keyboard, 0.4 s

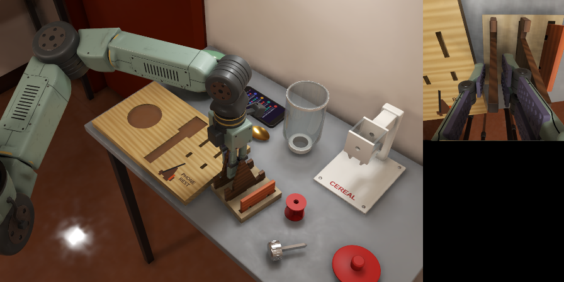R 7 778 626, 1 100 0, 57 0 -82, 22. Base. Camera 853, -4 74 67, 100 5 0

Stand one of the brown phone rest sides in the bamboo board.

> f11
